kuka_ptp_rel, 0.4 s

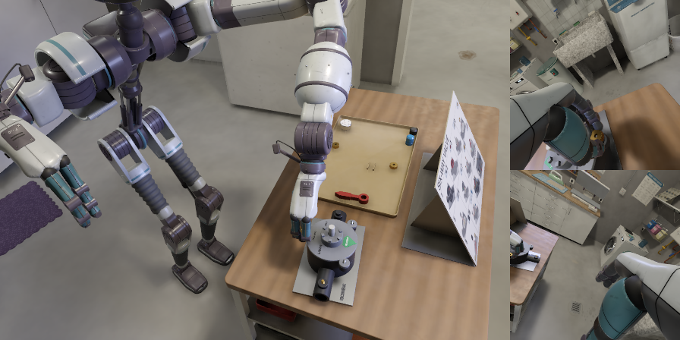R joints 103 94 -42 126 -88 87 -146, 496 -455 1293, 0 0 -100, 100 0 0, 119, tips 21 -14 152, 30 130 154, 6 130 155. L joints 127 28 -123 100 90 -26 11, 722 -47 921, 0 0 -100, -48 88 0, 13, tips 22 -41 153, 34 -77 155, 8 -72 153. Torso joints 465. Base. Camera 1124 -569 1795, -52 49 -69, 76 64 -12

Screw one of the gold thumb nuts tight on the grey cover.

R: PTP_REL {A1 0.00, A2 0.37, A3 -0.07, A4 0.03, A5 0.20, A6 -0.28, A7 -0.20}
L: PTP_REL {A1 -10.14, A2 2.40, A3 14.14, A4 -5.46, A5 13.58, A6 -12.63, A7 -32.95}
L: GRIP(0.5)
